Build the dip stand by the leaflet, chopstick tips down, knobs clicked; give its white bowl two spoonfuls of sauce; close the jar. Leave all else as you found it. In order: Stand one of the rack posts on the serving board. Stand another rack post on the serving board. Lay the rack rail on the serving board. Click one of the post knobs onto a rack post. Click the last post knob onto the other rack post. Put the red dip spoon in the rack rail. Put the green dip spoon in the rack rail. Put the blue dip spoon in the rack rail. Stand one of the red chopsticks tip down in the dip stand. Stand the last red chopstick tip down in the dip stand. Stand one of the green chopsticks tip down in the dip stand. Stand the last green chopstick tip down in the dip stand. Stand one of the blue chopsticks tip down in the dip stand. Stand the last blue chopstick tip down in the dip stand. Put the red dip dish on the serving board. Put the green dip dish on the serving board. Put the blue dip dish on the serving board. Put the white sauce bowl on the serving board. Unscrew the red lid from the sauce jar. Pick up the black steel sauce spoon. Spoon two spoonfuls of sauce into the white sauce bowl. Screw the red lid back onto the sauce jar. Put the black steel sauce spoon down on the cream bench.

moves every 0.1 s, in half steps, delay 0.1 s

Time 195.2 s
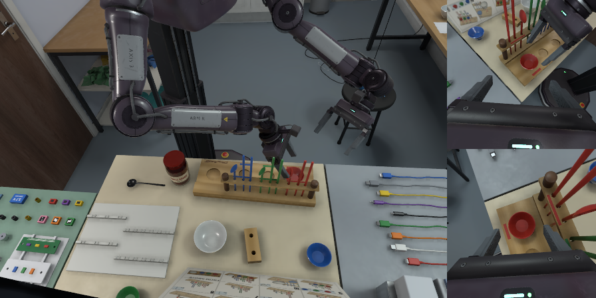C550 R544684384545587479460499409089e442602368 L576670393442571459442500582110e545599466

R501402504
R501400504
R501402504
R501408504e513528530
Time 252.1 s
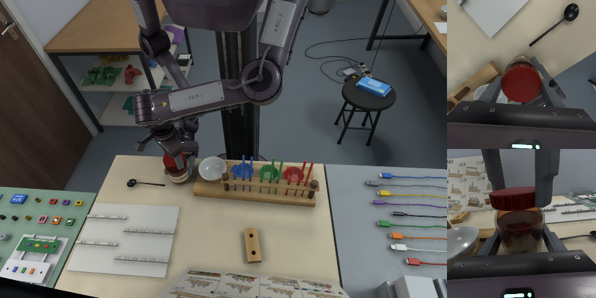C550 R447694387488511401401500512074e432620482 L447679391500600500430500572071e518595379

L502484503e497484488
L501482502e497484488
L501484502e496486491
hold
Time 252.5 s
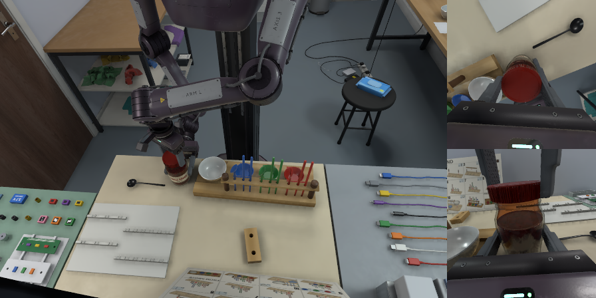C550 R447694387488511401401500512074e432620482 L447676391500600500421500561071e517592377

L501496502
hold
hold
R503500501500500500526
hold
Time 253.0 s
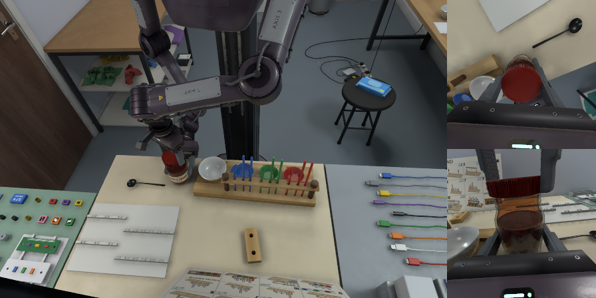C550 R447694387488511401401500512074e432620482 L447675391500600500421500561071e517591376

hold
hold
hold
hold
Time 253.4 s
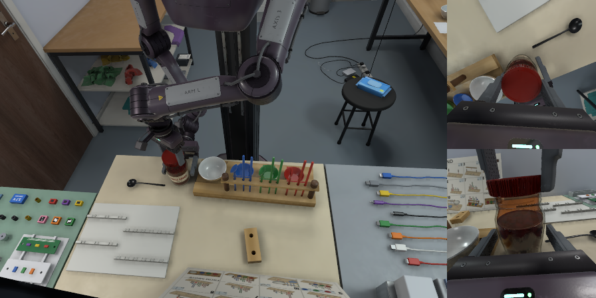C550 R447694387488511401401500512093e433620482 L447675391500600500421500561071e517591376

hold
R501498502
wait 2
R503492519 L503480501e497484488
R506484542 L506462501e498468475
R509480557 L527458501500506500500e513460465
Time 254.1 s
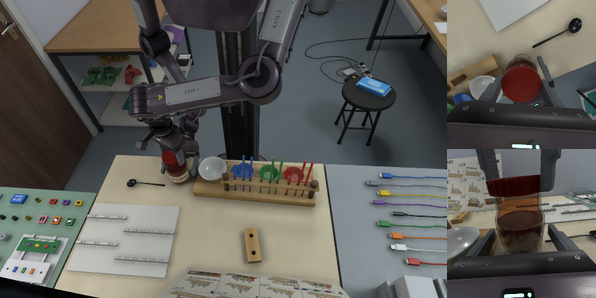C550 R447694389488511401401500512100e432619483 L447674391500600500421500561071e517590375

R509476564 L552466502500510500500e534458458
R510474565 L578478501500516500500e552450451
R505476559502496503460 L597488501502520499500e561440450
R485480536508488509460 L603492499502520499500e567438456
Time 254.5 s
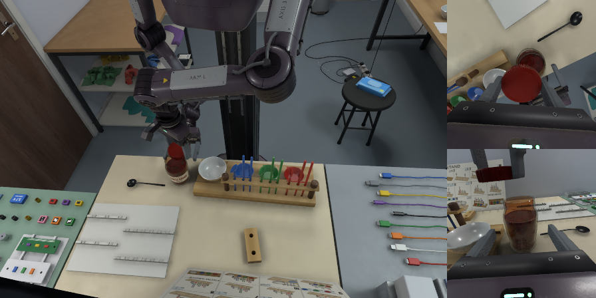C550 R448689402488511401401500512100e427617493 L457667391500600499426501567071e524581366

R466484513516480513460 L603494499502520499500e576454469
R456486503520476516500 L600494499502520499500e587474483
R455488501521474517460 L598494500500520500500e593480491
R458488502521474517460 L601494500500520500500e597478498
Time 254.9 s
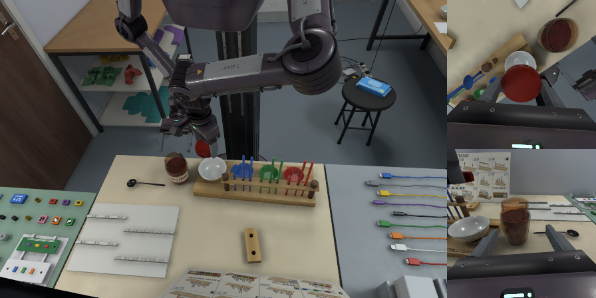C550 R442685407499521402400491499085e407609498 L479665390500600500437500578071e541571359

R461486499521474517460 L604494501500520500500e598476507
R461488495521474517464 L604494501500520500500e602478516
R460490490521474517500 L603494499500520500500e611482530
R460490486521474517500 L601494500500520500500e613478540
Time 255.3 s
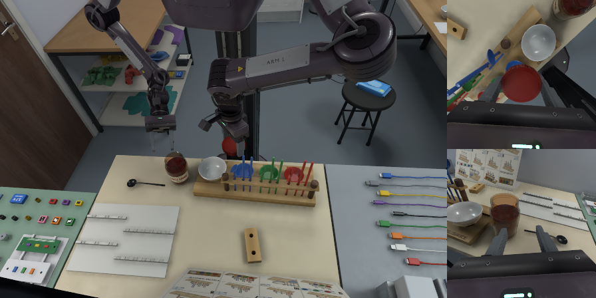C550 R433683406514538408405480477048e387596495 L501664390500600500450500587071e563566361

R462492482521474517500 L601494500500520500500e610468550
R464494478521474517500 L594494500500520500500
R463496474523474516500 L583494502500518500500
R462496472523474516500 L563496501499512498500
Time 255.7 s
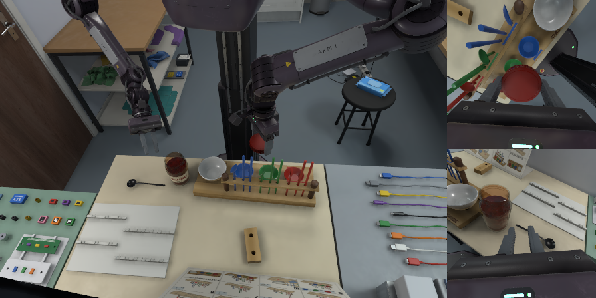C550 R424681402525554420415473455024e376583491 L523663390500600500464500593071e587559372

R463496469521474517500 L540498500499508498500
R465496468521474517500 L519498499
R466498470524476518500
R471500474524476518500
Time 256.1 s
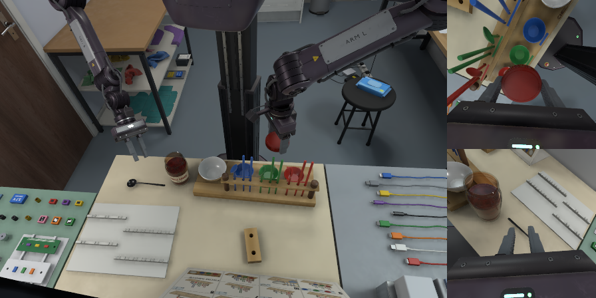C550 R416681395531570435429472435024e371577486 L533662390500600500470500595071e597556380

R480500477521474517500 L501500502
R490502481521474517500
R498504482524474518500
R506508487524474518500
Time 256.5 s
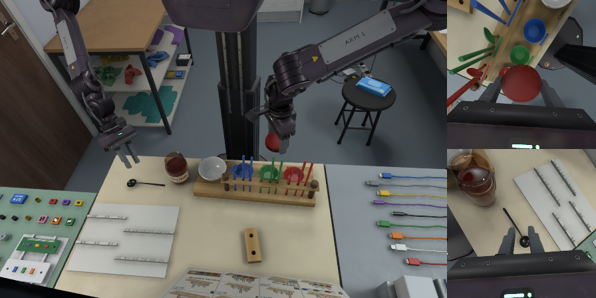C550 R411681389531583454447475419024e369577478 L532662390501600500470500595071e597556380

R515510490521474517500e508516432
R524514493521476517500
R530514495522476519500
R534516497524474518500
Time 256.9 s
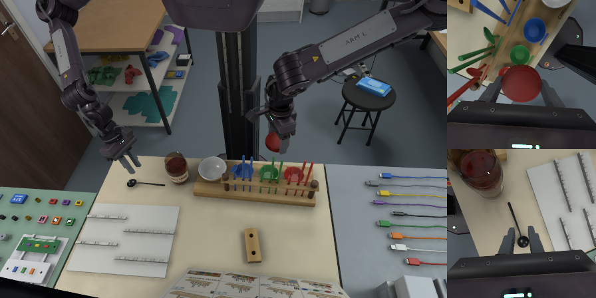C550 R413684386526593475467484407024e371580464 L532662390501600500470500595071e597556380

R534516497523476516500
R529522497517480515500
R526530500513482513500
R517532501510490508500
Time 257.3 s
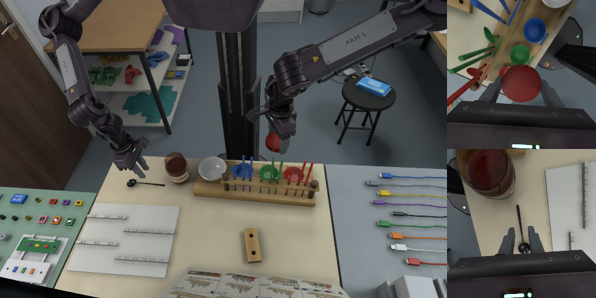C550 R420688385517598494485496401024e378585449 L533662390500600500470500595071e597556380

R508528502
R502518503500500500500
hold
hold
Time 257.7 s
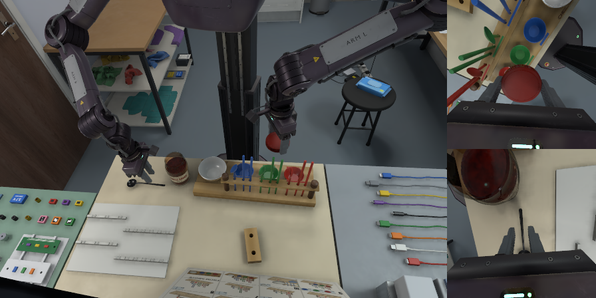C550 R423694385514599499490500401024e382589443 L533662390500600500470500595071e597556380

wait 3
R499498503
hold
L499500503
R499498503
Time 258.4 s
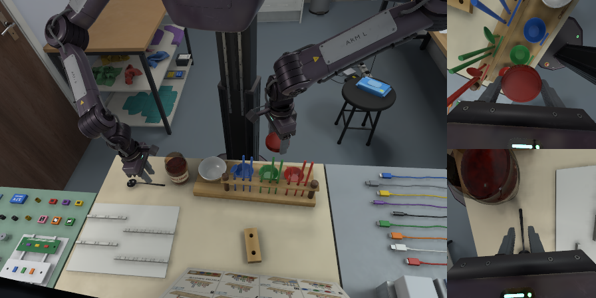C550 R423694385514599499490500401024e382589444 L533662390500600500470500595071e597556380

hold
hold
R501516502
R504534499
R506546501
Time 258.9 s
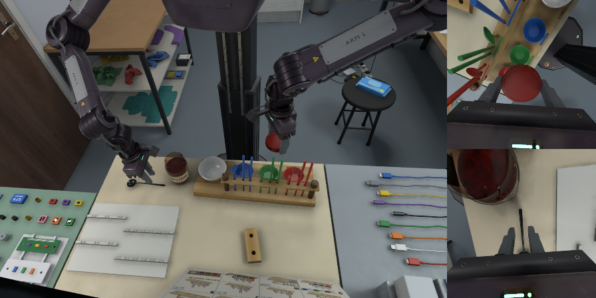C550 R423697385514599499490500401024e383589443 L533662390500600500470500595071e597556380

R506546501
R506536501
R504522502
R502510503 L499498503
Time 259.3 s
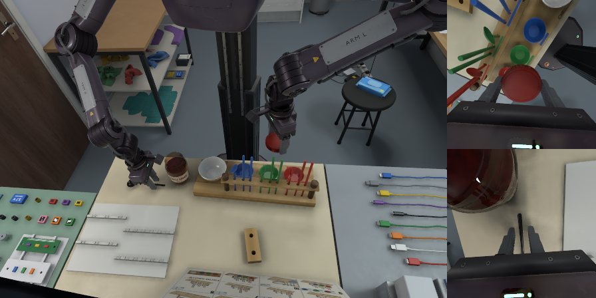C550 R424705385514599499490500401024e387593441 L533662390500600500470500595071e597556380

hold
hold
R499500503500500500476
hold
hold
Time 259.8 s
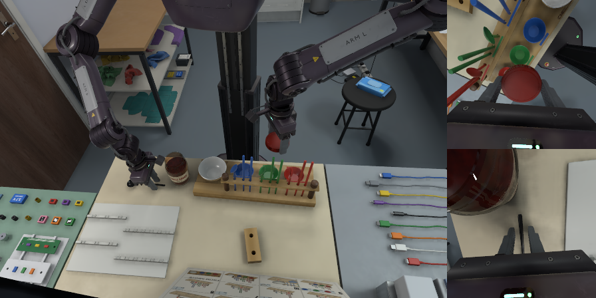C550 R424706385514599499490500401024e388594441 L532662390500600500470500595071e597556380

hold
hold
R498498501
hold
hold
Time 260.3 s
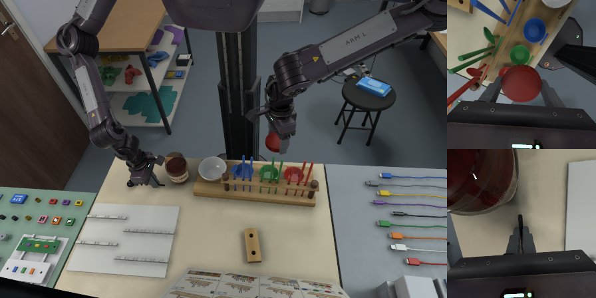C550 R424706385514599499490500401006e388594441 L532662390500600500470500595071e597556380

hold
R501478502
R505456497499502498500
R515438476498506497500
R528430452497508492500
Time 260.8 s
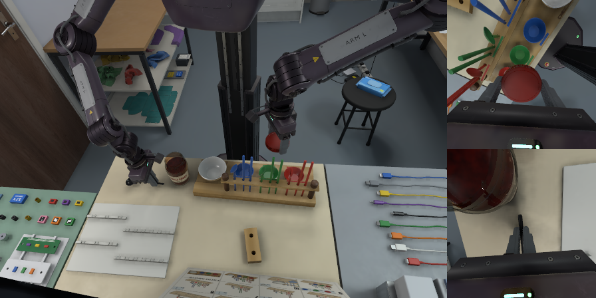C550 R425702384514599498489500401006e386592442 L532662390500600500470500595071e597556380

R537424437497510488500
R545422437498512487500
R553418446497514485500
R566418461495516482500e501486483
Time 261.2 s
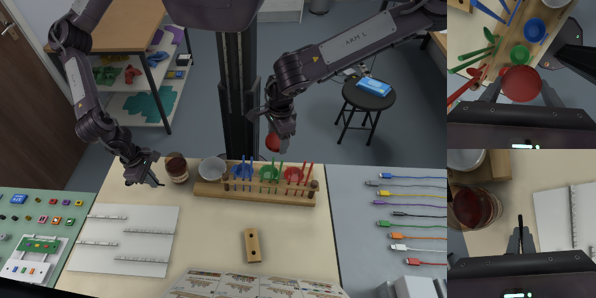C550 R432686372522597495481499402006e386589437 L532662390500600500470500595071e597556380

R573418483494518480500
R578422501494520480500
R581436528494520480500
R582450551495518482500
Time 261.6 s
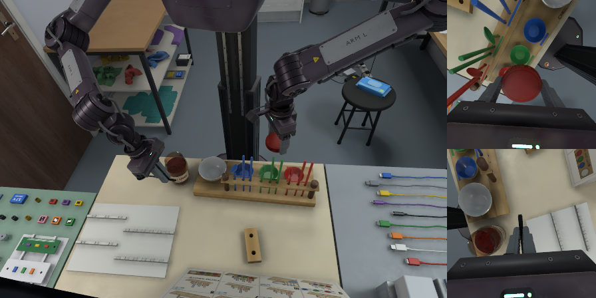C550 R448668366534593487468499405006e385588437 L533662390500600500470500595071e597556380

R572466565496516483500
R559482564496512486500
R538502542496508491500
R516518521
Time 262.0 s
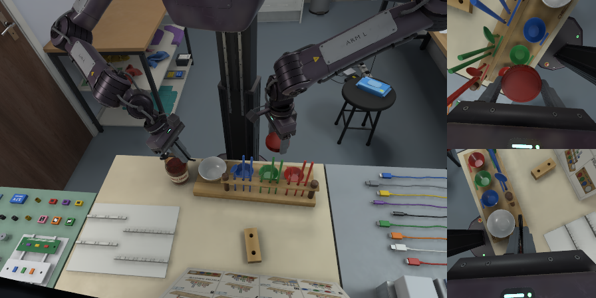C550 R464660378543588479456500410006e383592447 L533662390500600500470500595071e597556380

R503514508501500497500
R499504503
R498500501
hold
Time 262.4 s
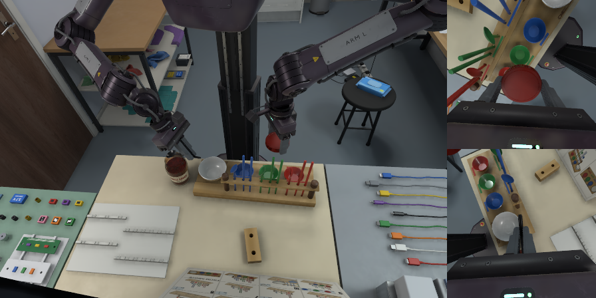C550 R466663381545587478455501411006e383593450 L532662390500600500470500595071e597556380

hold
hold
hold
hold
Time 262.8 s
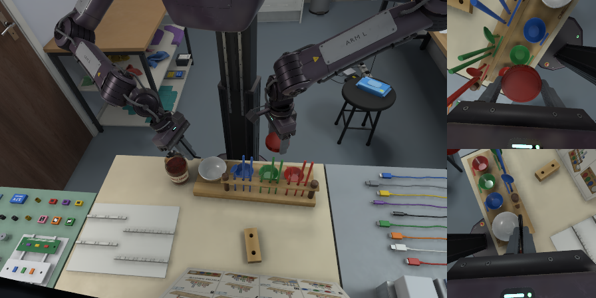C550 R466663381545587478455501411006e383593450 L533662390500600500470500595071e597556380

hold
R498500504497500495500
R494502506492500488500
R491502508488500479500
R489500509487500473500
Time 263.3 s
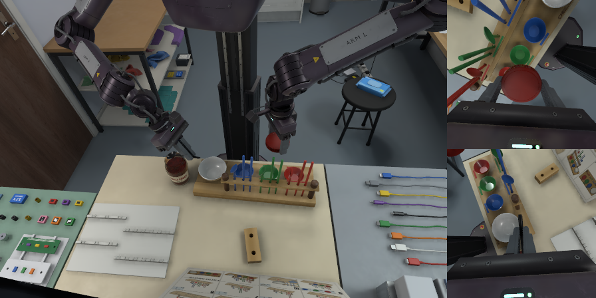C550 R466663381550583475455500411006e382593453 L533662390500600500470500595071e597556380

R487498509485500469500
R484498508485500469500
R484502508484500472500
R485508510485502474500
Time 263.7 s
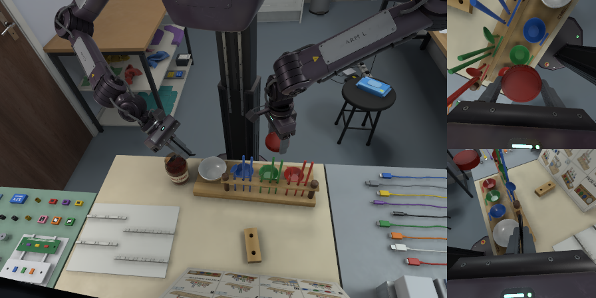C550 R463663383567567467455501411006e378592464 L532662390500600500470500595071e597556380

R485516510487502477500
R483526511490500481500
R483530511490500481500
R485528510492500484500
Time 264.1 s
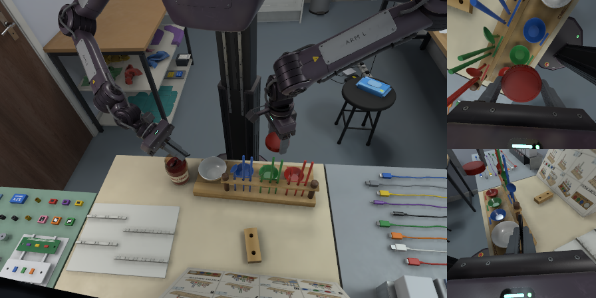C550 R459668385577552462455500411006e378592470 L532662390500600500470500595071e597556380

R490522507
R495514503503500505500
R499508503505500511500
R504502499508500516500e493492483
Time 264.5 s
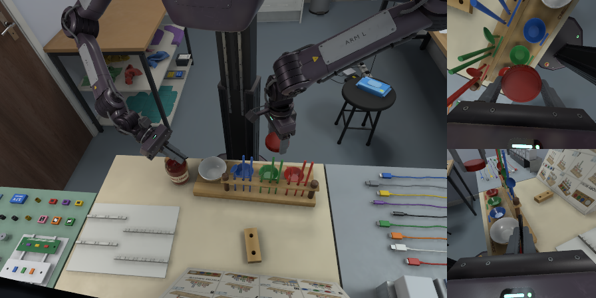C550 R457672385578549461455500411006e380594471 L532662390500600500470500595071e597556380

R525498491520500537500e489482447
R543492481533500560500e502488405
R543500481535500568500e529506385
R535510484531500566500e556518374
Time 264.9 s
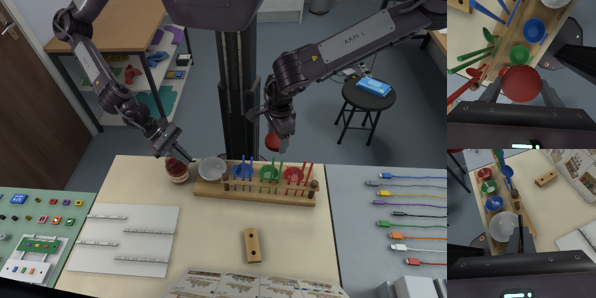C550 R463672383557577472455501411006e379591460 L532662390501600500470500595071e597556380

R526514488529500558500e575516374
R516510494527500554500e585502374
R506500501520500542500e572490402
R498486501513500527500
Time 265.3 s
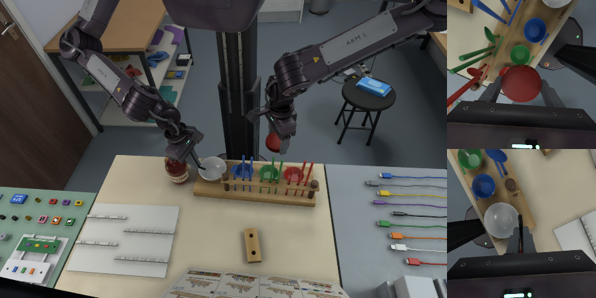C550 R468675380520597490454500411006e393594434 L533662389500600500470500595071e597556380

R498488504506500513500
hold
hold
hold
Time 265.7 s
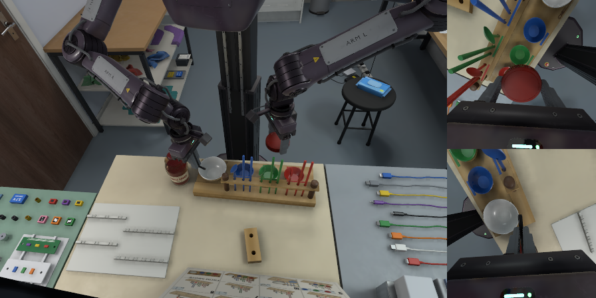C550 R468673380512599494454500411006e399592426 L533662390500600500470500595071e597556380

R499498503
hold
hold
hold
